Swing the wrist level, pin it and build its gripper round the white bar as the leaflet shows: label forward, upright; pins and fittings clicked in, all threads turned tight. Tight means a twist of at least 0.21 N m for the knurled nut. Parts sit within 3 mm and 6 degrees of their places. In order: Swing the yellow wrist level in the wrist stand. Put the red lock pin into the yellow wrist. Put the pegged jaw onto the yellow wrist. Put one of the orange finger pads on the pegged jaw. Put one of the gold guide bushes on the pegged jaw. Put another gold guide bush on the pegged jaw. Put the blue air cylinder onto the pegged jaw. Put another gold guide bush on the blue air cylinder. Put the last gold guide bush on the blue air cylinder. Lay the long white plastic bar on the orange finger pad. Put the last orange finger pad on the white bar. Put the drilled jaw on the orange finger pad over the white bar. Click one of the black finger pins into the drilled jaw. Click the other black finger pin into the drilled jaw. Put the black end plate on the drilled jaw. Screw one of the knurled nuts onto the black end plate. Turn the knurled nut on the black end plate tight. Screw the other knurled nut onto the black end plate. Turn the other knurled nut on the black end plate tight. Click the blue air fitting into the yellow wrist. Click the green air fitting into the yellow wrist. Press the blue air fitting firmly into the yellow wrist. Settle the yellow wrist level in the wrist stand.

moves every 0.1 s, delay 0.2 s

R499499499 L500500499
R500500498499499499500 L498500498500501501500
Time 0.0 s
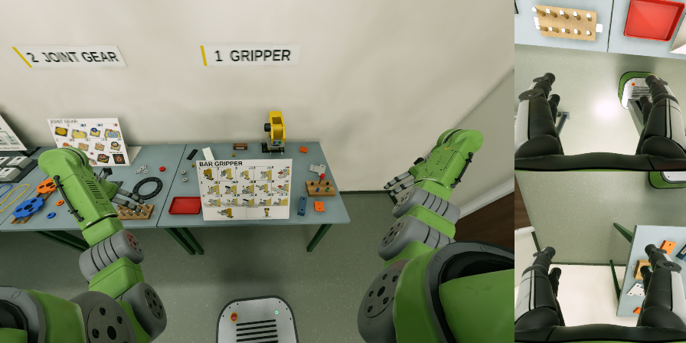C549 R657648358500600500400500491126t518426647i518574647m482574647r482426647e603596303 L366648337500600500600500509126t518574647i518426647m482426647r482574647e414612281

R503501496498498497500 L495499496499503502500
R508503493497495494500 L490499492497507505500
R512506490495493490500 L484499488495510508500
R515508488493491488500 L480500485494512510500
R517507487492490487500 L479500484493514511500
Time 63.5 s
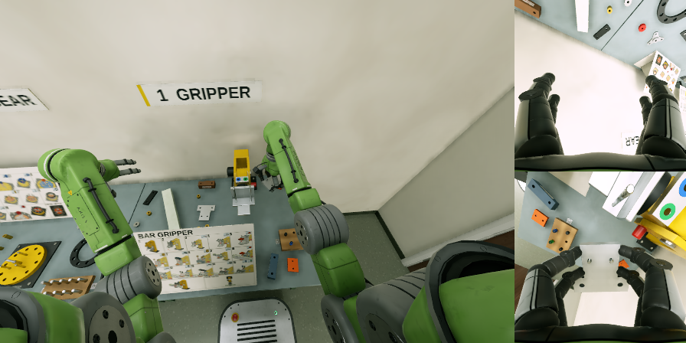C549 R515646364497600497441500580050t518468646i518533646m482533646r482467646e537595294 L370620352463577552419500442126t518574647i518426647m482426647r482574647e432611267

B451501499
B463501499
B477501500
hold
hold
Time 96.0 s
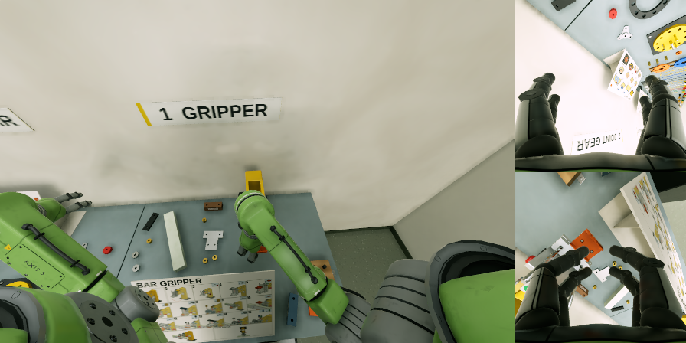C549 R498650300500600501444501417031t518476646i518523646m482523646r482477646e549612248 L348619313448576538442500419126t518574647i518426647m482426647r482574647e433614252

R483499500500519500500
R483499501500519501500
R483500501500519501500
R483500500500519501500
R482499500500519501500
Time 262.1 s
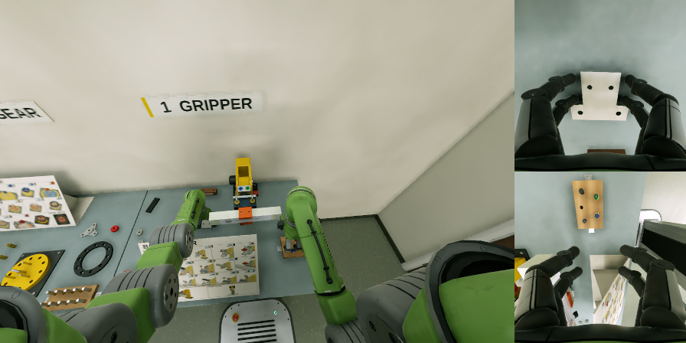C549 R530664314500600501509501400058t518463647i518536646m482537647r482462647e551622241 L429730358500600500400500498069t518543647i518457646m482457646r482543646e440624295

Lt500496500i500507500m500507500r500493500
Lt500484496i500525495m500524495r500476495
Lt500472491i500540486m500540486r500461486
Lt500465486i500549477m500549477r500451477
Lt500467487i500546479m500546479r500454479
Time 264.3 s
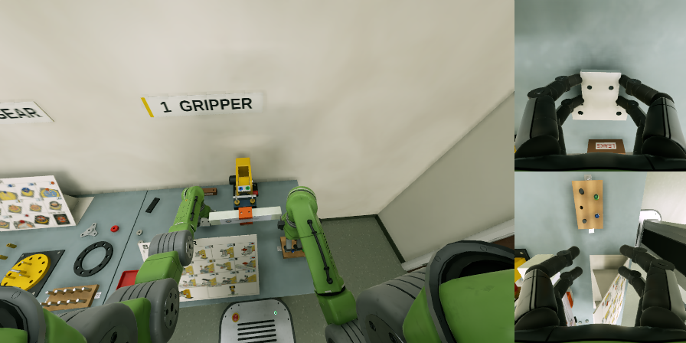C549 R531664314500600501509501400058t518463647i518536646m482537647r482462647e551622241 L429723358500600500400500498049t518533646i518467646m482467646r482533646e441626290

hold
L500498499
hold
hold
hold
L502492499
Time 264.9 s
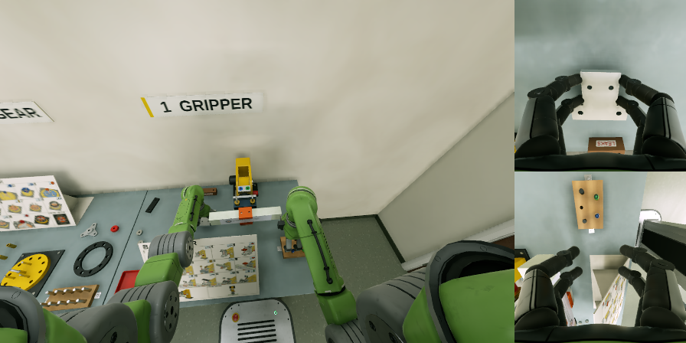C549 R531664314500600501509501400058t518463647i518536646m482537647r482462647e551622241 L429721358500600500400500498049t518533646i518467646m482467646r482533646e442626289

L505482500
L510469500
L515458501500499500500e507498489
L517451501e508496490
L518448501
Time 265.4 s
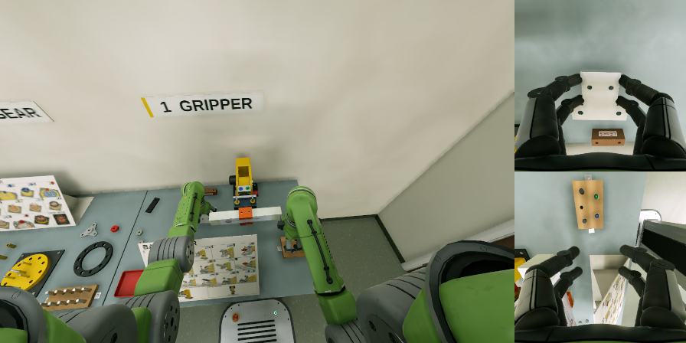C549 R531664314500600501509501400058t518463647i518536646m482537647r482462647e551622241 L432712358499600500400499498049t518533646i518467646m482467646r482533646e443625286

L518447501
L518447501500499499500
L518446502
L517447501
L517447501499499500500
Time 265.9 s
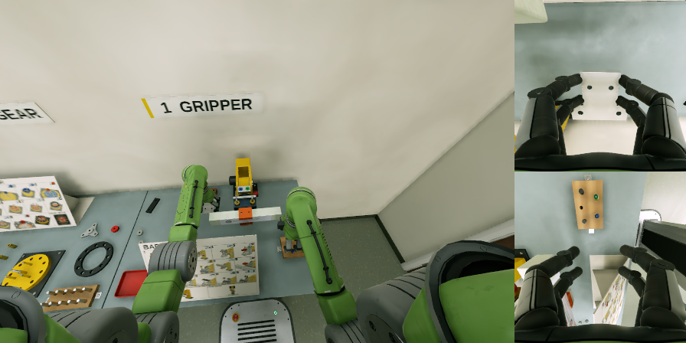C549 R531665314500600501509501400058t518463647i518536646m482537647r482462647e551622241 L441686359500600501400500496049t518533646i518467646m482467646r482533646e447622281

L518447501
L520447501
L522448501500499499500
L527452499
L534457496
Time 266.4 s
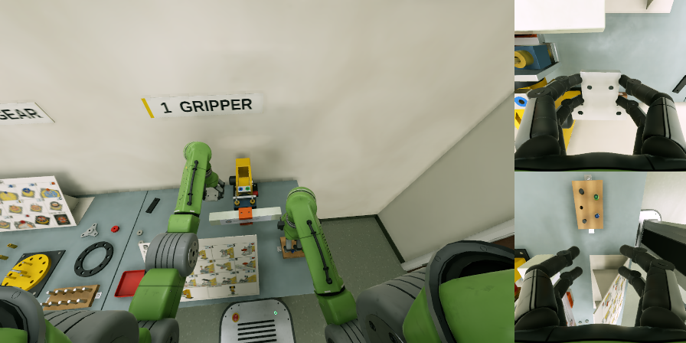C549 R531665314500600501509501400058t518463647i518536646m482537647r482462647e551622241 L451658360499600501400500495049t518533646i518467646m482467646r482533646e450611283

L542466493500499500500
L549476491
L553487488
L554493487
L551497487500499499500
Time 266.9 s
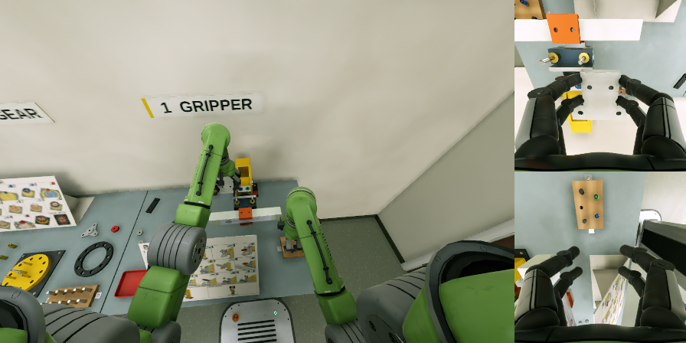C549 R531665314500600501509501400058t518463647i518536646m482537647r482462647e551622241 L472641358499600502400500493049t518533646i518467646m482467646r482533646e457599283

L547498488
L535499491
L522499494e509501501
L510499496e505502501
Le501501501
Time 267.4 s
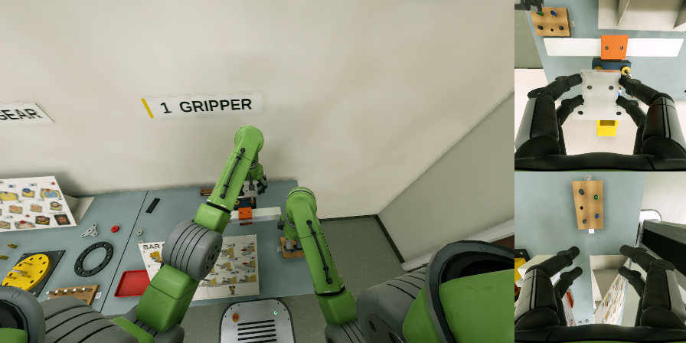C549 R530665314500600501509501400058t518463647i518536646m482537647r482462647e550622241 L495640352500600502400500492049t518533646i518467646m482467646r482533646e466596281

hold
L499499499
B499500500
B491503500
B477508500
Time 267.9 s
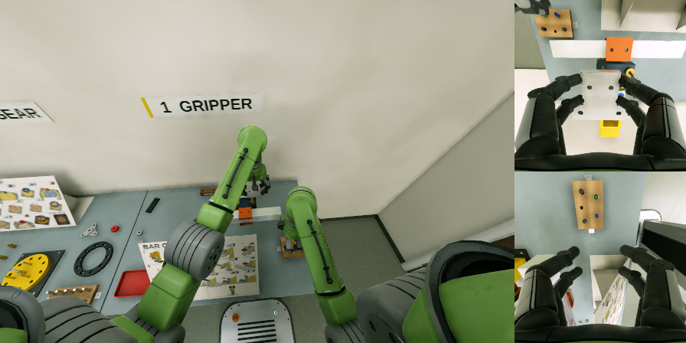C549 R530665314500600501509501400058t518463647i518536646m482537647r482462647e550622241 L497640352500600502400500492049t518533646i518467646m482467646r482533646e467596281

B463513501
B454516502
B451517501
B456515501
B468511501
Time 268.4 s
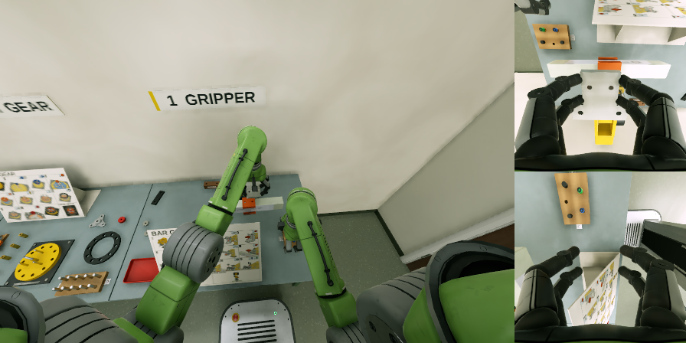C549 R530665312500600501509501400058t518463647i518536646m482537647r482462647e551622241 L496640350500600502400500492049t518533646i518467646m482467646r482533646e467596281

B485505501
hold
hold
hold
hold
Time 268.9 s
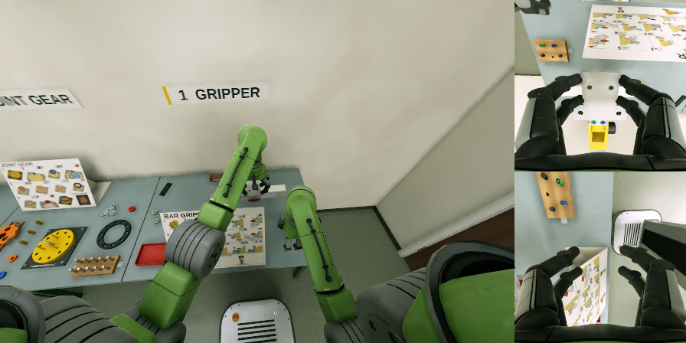C549 R531665315500600501509501400058t518463647i518536646m482537647r482462647e550622244 L497640354500600502400501492049t518533646i518467646m482467646r482533646e468596284

hold
hold
hold
hold
hold
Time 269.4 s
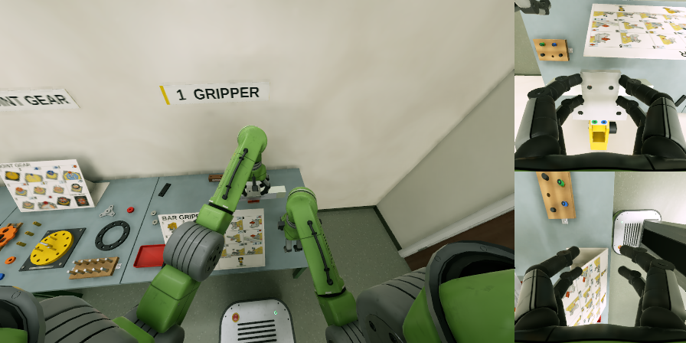C549 R531664314500600501509501400058t518463647i518536646m482537647r482462647e551622242 L497639352500600502400501492049t518533646i518467646m482467646r482533646e468596282

hold
L500505499
L500509497
L500512496
L501511498
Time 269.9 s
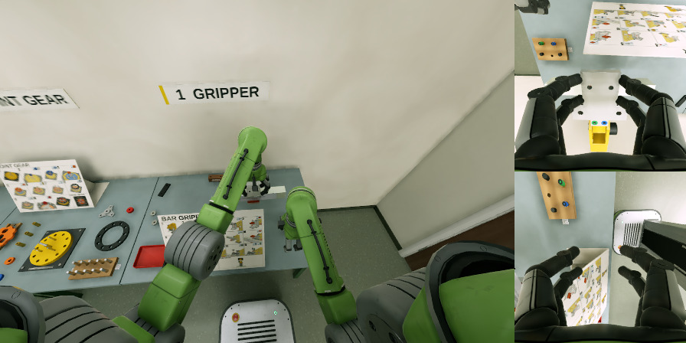C549 R530665313500600501509501400058t518463647i518536646m482537647r482462647e550622240 L496642352500600502400500492049t518533646i518467646m482467646r482533646e467596281

L500510500
L500507501
hold
hold
hold
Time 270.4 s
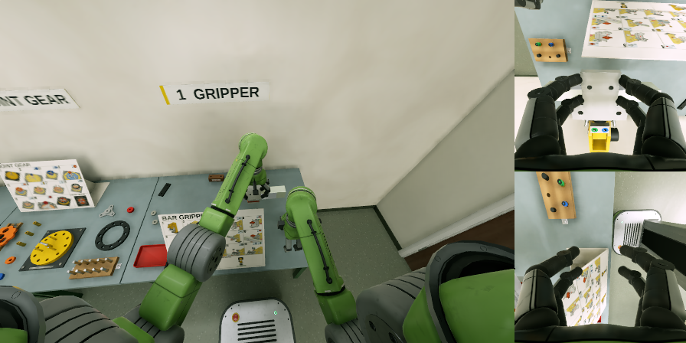C549 R530665314500600501509501400058t518463647i518536646m482537647r482462647e550622241 L497647352500600502400500492049t518533646i518467646m482467646r482533646e467600281

hold
hold
hold
L499499498
hold
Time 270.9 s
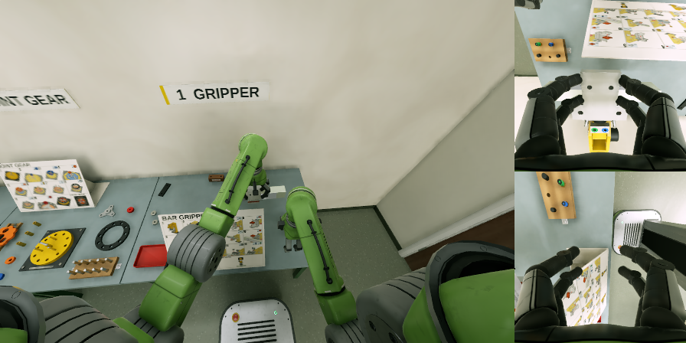C549 R530665314500600501509501400058t518463647i518536646m482537647r482462647e550622241 L497647352500600502400500492049t518533646i518467646m482467646r482533646e467600281

hold
Lt500476493
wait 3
L499499499
hold
hold
L499498506
L498498514
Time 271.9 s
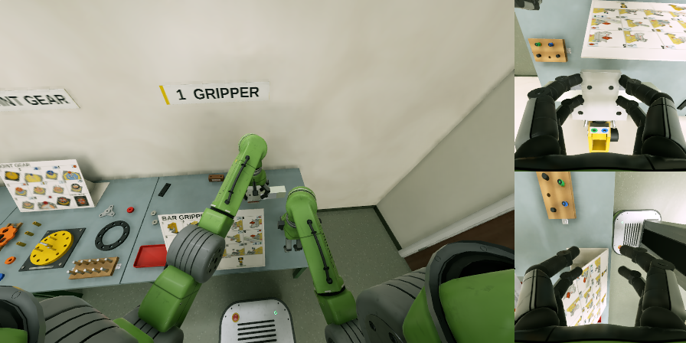C549 R530665314500600501509501400058t518463647i518536646m482537647r482462647e550622241 L497647352500600502400500492050t518533646i518467646m482467646r482533646e467600281

L497498524
L496498529500500501500
L496498529
L497498524
L498501513
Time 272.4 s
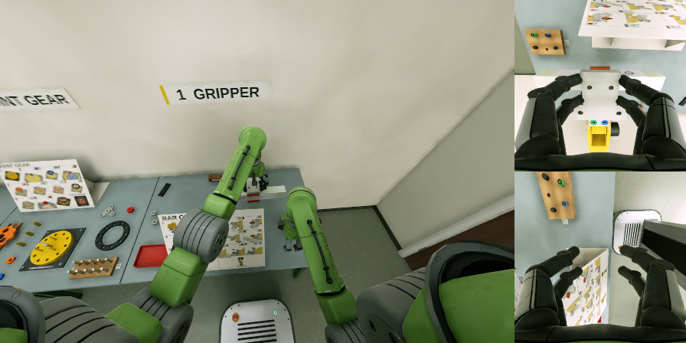C549 R530665314500600501509501400058t518463647i518536646m482537647r482462647e550622241 L496647363499600501400499492050t518533646i518467646m482467646r482533646e469597290

L499503503
L499504498
L500505498
L500507499501500500500
L500509499
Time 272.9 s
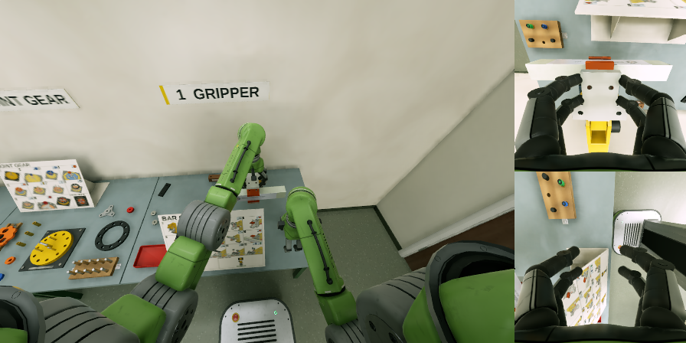C549 R530665314500600501509501400058t518463647i518536646m482537647r482462647e550622241 L495649368499600501400499492050t518533646i518467646m482467646r482533646e470596295

L499509499
L499509499
L499507499
L500505498
L499502498
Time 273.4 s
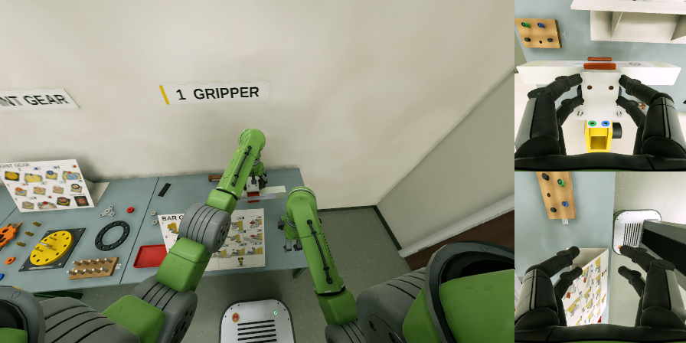C549 R530665314500600501509501400058t518463647i518536646m482537647r482462647e550622241 L495654368499600502400499492050t518533646i518467646m482467646r482533646e470599294

hold
hold
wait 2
L500502499
L500505499
L499506498
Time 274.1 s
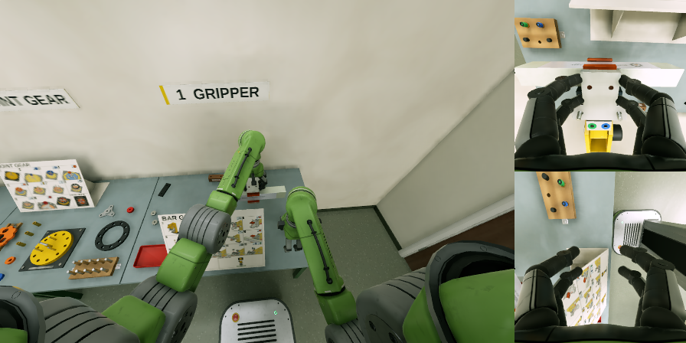C549 R530665314500600501509501400058t518463647i518536646m482537647r482462647e550622241 L495656368499600502400499492050t518533646i518467646m482467646r482533646e469600294

L499506498
L499505499
L500503499
hold
hold
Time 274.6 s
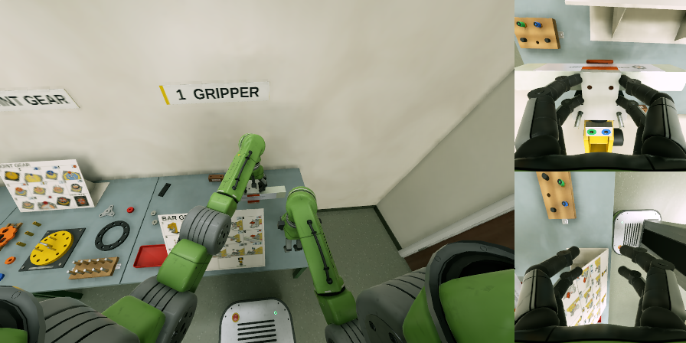C549 R530665314500600501509501400058t518463647i518536646m482537647r482462647e550622241 L495659368499600502400499492050t518533646i518467646m482467646r482533646e469602294

hold
hold
L499499499
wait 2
L499500499t500488497i500520495m500520495r500480495
Lt500501500i500501500m500501500r500499500
Li500499500m500499500r500501500
Lt500501500i500499500m500499500r500501500
Lt500501500i500499500m500499500r500501500
Lt500502500i500498500m500498500r500502500
Lt500506500i500494500m500494500r500506500
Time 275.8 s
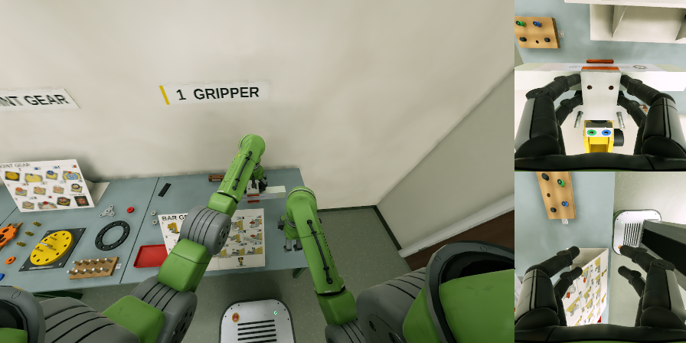C549 R530665314500600501509501400058t518463647i518536646m482537647r482462647e550622241 L495660369499600502400499492055t518536646i518465646m482465646r482536646e469602295

Li500494501m500494501
Li500496501m500496501r500503501
hold
hold
Lt500500501
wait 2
R501504503500502501500t500506500i500494500m500494500r500506500 L500492498
R502509509501505501500t500511500i500489500m500489500r500512500 L497484498
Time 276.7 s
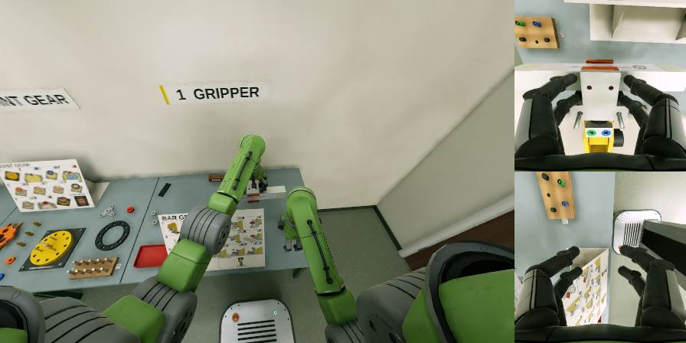C549 R530665314500600501509501400058t518463647i518536646m482537647r482462647e550622241 L495660369499600502400499492067t518541647i518459647m482459647r482541647e469602294

R505516517501510503500t500512500i500488500m500488500r500513500 L487478498
R507523524501514504500t500504499i500494499m500494499r500506498 L474477498
R508528529502517505500t500515495i500478493m500478493r500522492 L459484497
R508529530503518505500t500503500i500497500m500497500r500503500e498509509 L449492496e477506494
R508530531503518505500t500510498i500487497m500487497r500513497 L444497496
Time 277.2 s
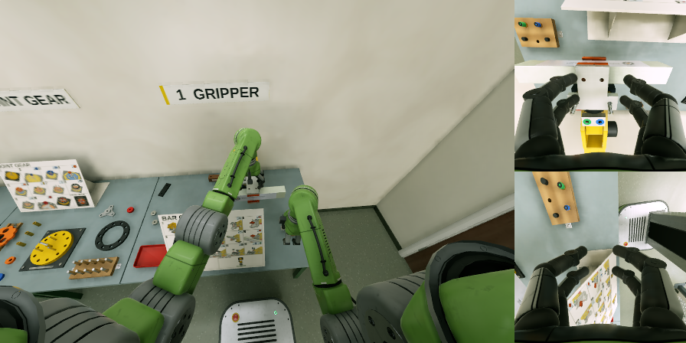C549 R532672321496600501496501400035t518474647i518525646m482526646r482475647e548625246 L490652368499600503400499492067t518541647i518459647m482459647r482541647e467599294

R509530531503518504500t500496502i500508503m500507503r500493503 L444497496
R510530532503518504500 L444497496
R510530531503518505500 L446496496
R509530531503518505500i500503501 L448496496
R509530531503519505500 L452497496
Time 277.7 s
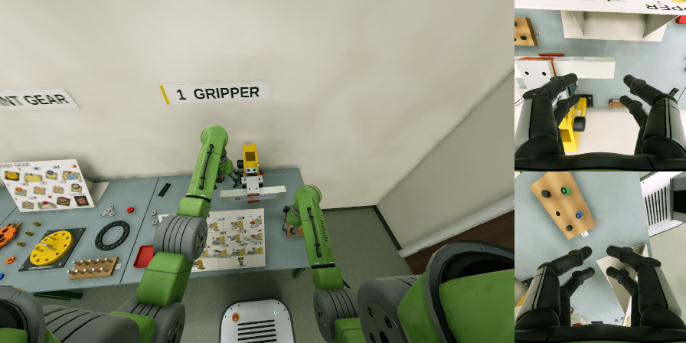C549 R537688338488599507464502407024t518480646i518519646m482519646r482481646e548630256 L462649367500600502400500492067t518541647i518459647m482459647r482541647e455602290

R509529531503518505500 L464497497
R509528529503517504500 L477498498
R508523523503514503500 L489499498
R505518515503510502500
R503513507502506501500
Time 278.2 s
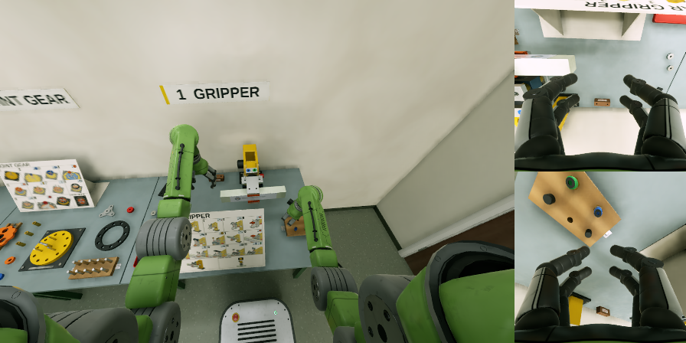C549 R542704355482597514436500423029t518478646i518522647m482522646r482478646e550633269 L441648365500600502400500492067t518541647i518459647m482459647r482541647e447602289

R501509502
R500504500
R499501499501500500500e500505499 L500499499e500499502
Re500504499 Le500501503
hold
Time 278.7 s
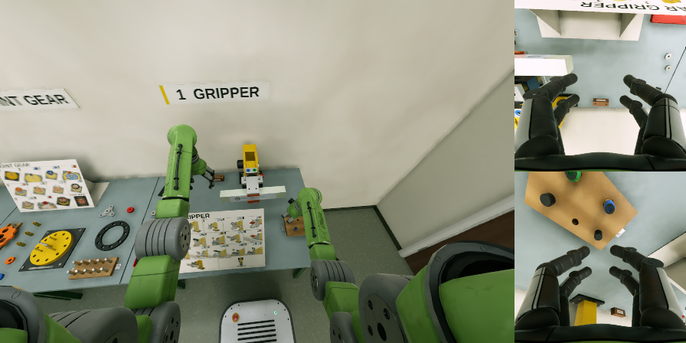C549 R543711359482597518429500430029t518478646i518522647m482522646r482478646e550634273 L439648365499600502400499492067t518541647i518459647m482459647r482541647e446602288

hold
hold
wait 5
R500499498
hold
hold
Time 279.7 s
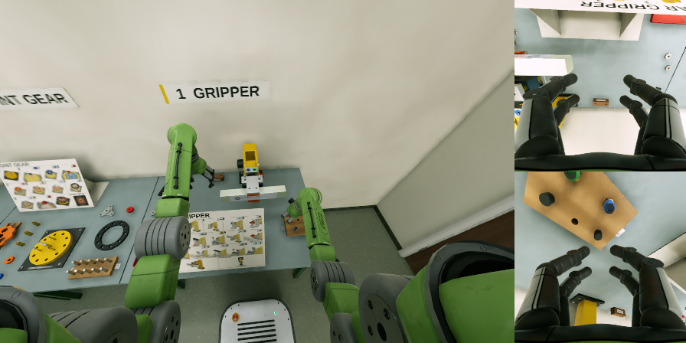C549 R543710359482597518429500430029t518478646i518522647m482522646r482478646e550634272 L440647365499600502400499492067t518541647i518459647m482459647r482541647e446601289

hold
hold
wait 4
R500504500
R501509501
R501514501
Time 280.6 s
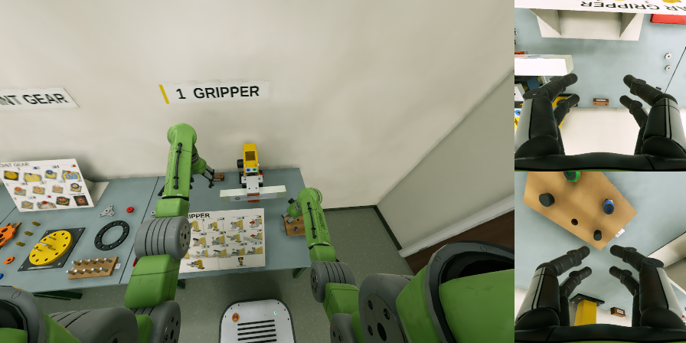C549 R543710359482597518429500430029t518478646i518522647m482522646r482478646e550634272 L440647365499600502400499492067t518541647i518459647m482459647r482541647e446601289

R501517501t500502500i500497500m500498500r500502500
R501517500t500504500i500495500m500495500r500504500
R501514499t500504500i500495500
R500509498t500504500i500495500m500495500r500504500
R500505499t500504500i500495500m500495500r500504500
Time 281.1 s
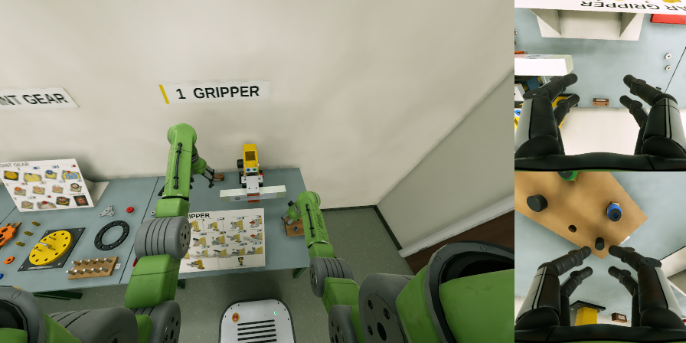C549 R543718360482597518429500430022t518481646i518519647m482519646r482480646e550635274 L440647365499600502400499492067t518541647i518459647m482459647r482541647e446601289

R500503499t500504500i500495500m500495500r500504500
Rt500504500i500495500m500495500r500504500
Rt500502500i500498500m500495500r500504500
R500499499t500499500i500500499m500495500r500504500
Ri500500499m500495500r500504500
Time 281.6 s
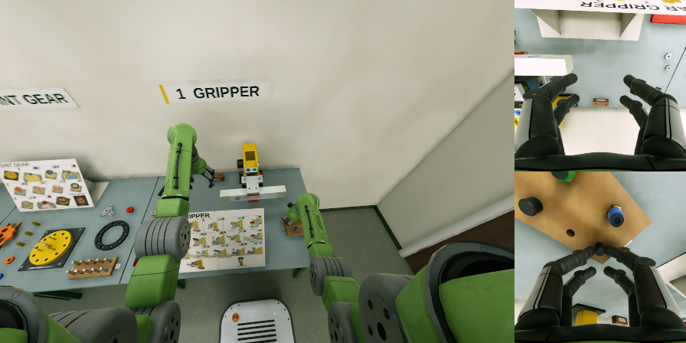C549 R544721360482597518429500430012t518486647i518514647m482512647r482486646e550636275 L440647365499600502400499492067t518541647i518459647m482459647r482541647e446601289

Rm500495500r500504500
Rm500496500r500504500
Rr500504500
Rr500505500
Rt500505498i500493497m500492496r500507497
Rt500515494i500480491m500479488r500519489
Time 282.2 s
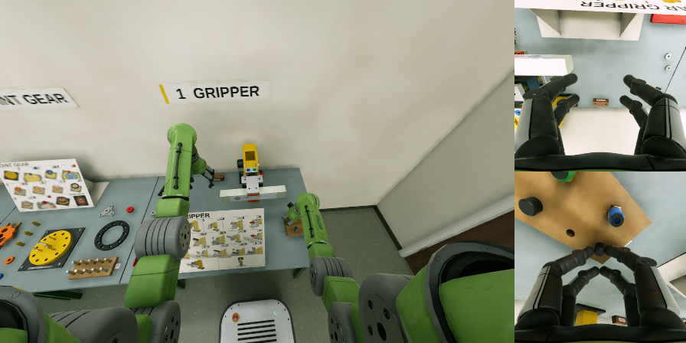C549 R544721360482597518429500430014t518484647i518514646m482506647r482492647e550636275 L440647365499600502400499492067t518541647i518459647m482459647r482541647e446601289

Rt500522489i500469483m500468479r500530480
R500497499t500523488i500467481m500466477r500532479
R500493499
R500488499i500469482
R500485499m500468478
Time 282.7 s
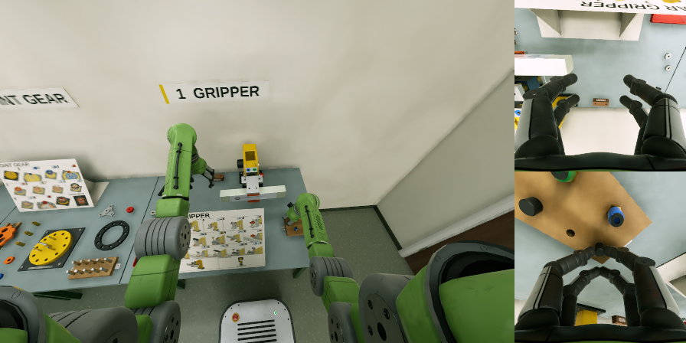C549 R544720360482597518429500430008t518487646i518511645m482504646r482494646e550636275 L440647365499600502400499492067t518541647i518459647m482459647r482541647e446601289

R500484499
R500486499
R500489499
R500493499
R500496500
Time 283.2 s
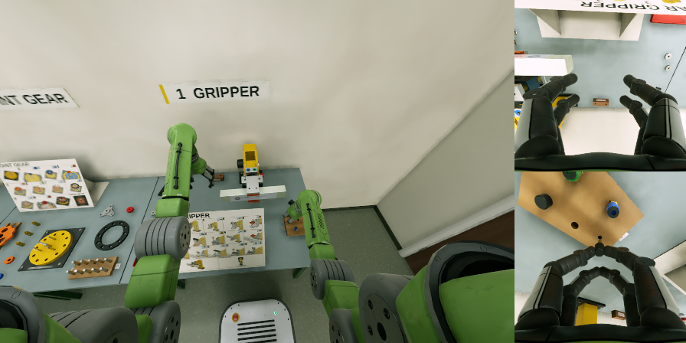C549 R544713360482597519429500430008t518487645i518511645m482504646r482494646e550635273 L440647365499600502400499492067t518541647i518459647m482459647r482541647e446601289

hold
hold
hold
R498492496500501500500
R496484494500503500500
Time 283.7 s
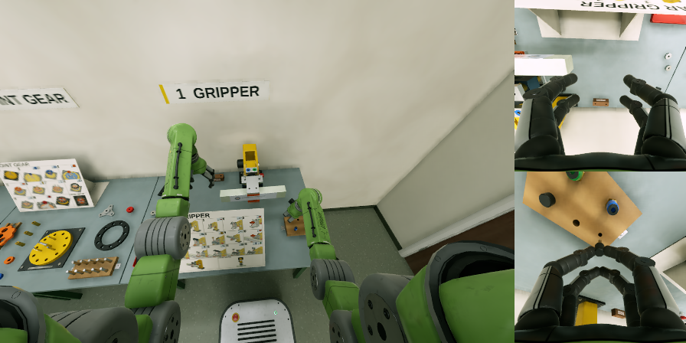C549 R544712360482597518429500430008t518487645i518511645m482504646r482494646e550634273 L440647365499600502400499492067t518541647i518459647m482459647r482541647e446601289

R493472490500506500500
R490461486500508500500
R489453483500509500500
R488451483500509500500
R488450483500510500500
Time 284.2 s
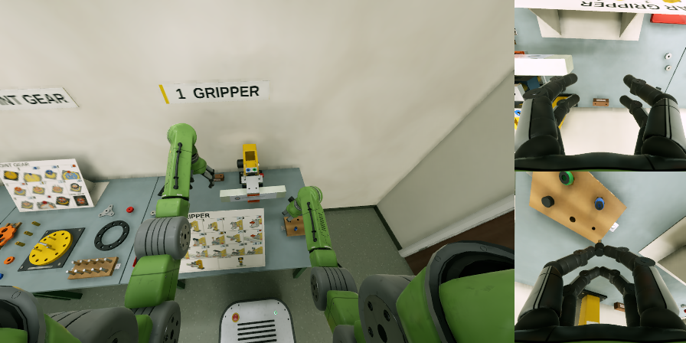C549 R541701356484597520423500436008t518487645i518511645m482504646r482494646e549633266 L440647365499600502400499492067t518541647i518459647m482459647r482541647e446601288

R488450483499510500500
R488450483499510500500e498488491
R487450483499510500500e498488493
R487451483499510499500
R484452484499510499500
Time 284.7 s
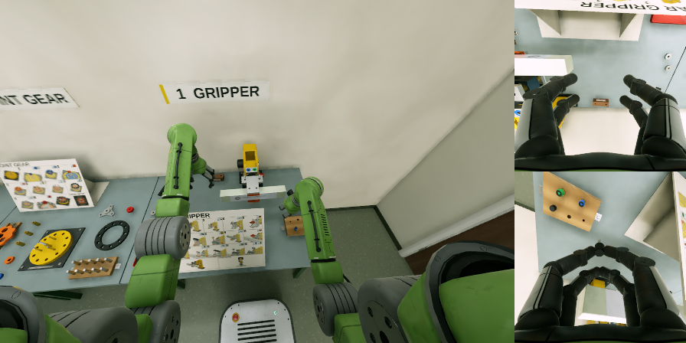C549 R535674348488596524413501451008t518487645i518511645m482504646r482494646e548627257 L440647365499600502400499492067t518541647i518459647m482459647r482541647e446601289

R476455487499511500500
R467460491499512500500
R458472497499512500500e489486517
R451483503499512500500e484492523
R448492508499511500500e479494527
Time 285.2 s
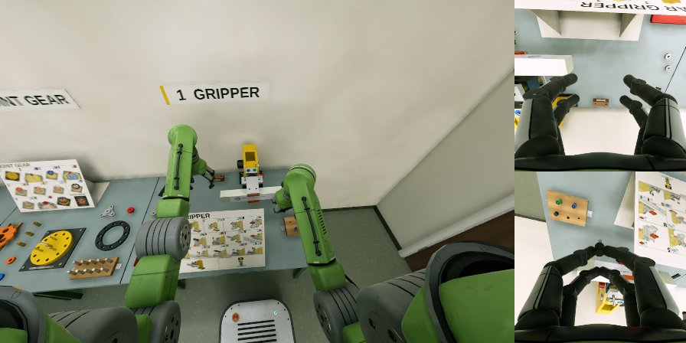C549 R524651341494597525405502469008t518487645i518511645m482504646r482494646e546619256 L440648366499600502400499492067t518541647i518459647m482459647r482541647e446602289

R449497512500510500500e476492529
R455499522500508500500e474487531 Le500501501
R463499533501506500500
R476499542501504501500
R488499546
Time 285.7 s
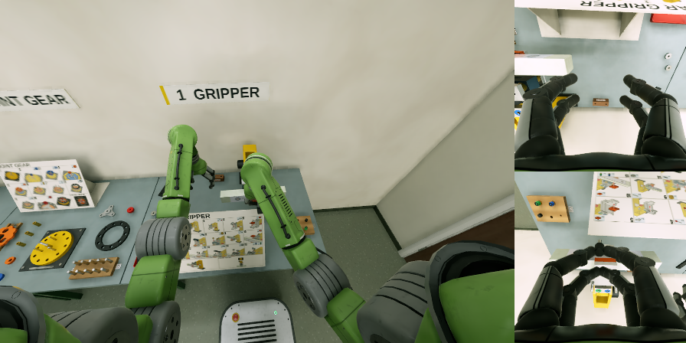C549 R498647347501597525401504488008t518487645i518511645m482504646r482494646e535615270 L440648365499600502400499492067t518541647i518459647m482459647r482541647e446602289

R496499541
R500501531
R501504517
R502506507
hold
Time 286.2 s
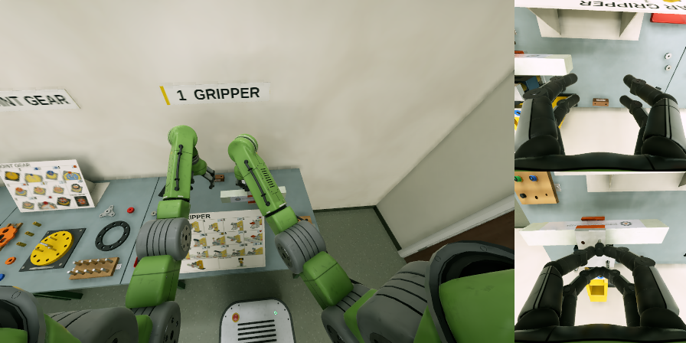C549 R491648368501597524400503492008t518487645i518511645m482504646r482494646e527609287 L440649365499600502400499492067t518541647i518459647m482459647r482541647e447603288

R502501499
hold
hold
hold
hold
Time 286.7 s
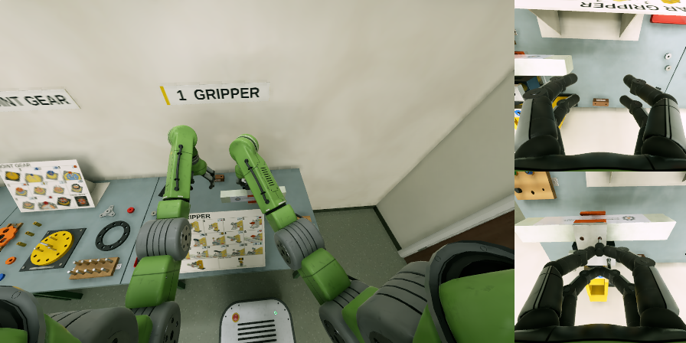C549 R491650370501597525400503492008t518487645i518511645m482504646r482494646e526609289 L440649365499600502400499492067t518541647i518459647m482459647r482541647e446603289

hold
hold
hold
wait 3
R501502499
R501504499500501500500
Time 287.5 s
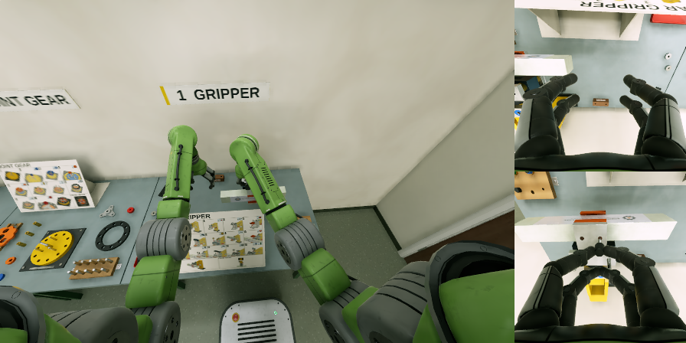C549 R491650370501597525400503492008t518487645i518511645m482504646r482494646e526609289 L440649365499600502400499492067t518541647i518459647m482459647r482541647e446603288

R501505499
R501505499
R501505499
R501505499
R500505499
